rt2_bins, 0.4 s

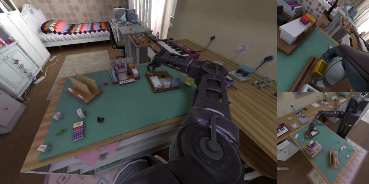R 532 -509 39, 2 4 -100, 90 -43 0, 45, tips 13 11 104, 19 69 106, 4 68 105, -9 36 48, -19 35 44. Base. Head -38 46. Camera 114 -74 464, 55 -41 -73, -62 -79 -2

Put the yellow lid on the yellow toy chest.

0 128 128 142 128 128 128 112 128 130 128 128 125 128 129 125 128 128 126 132 128 127 131 128 128 128 128 128
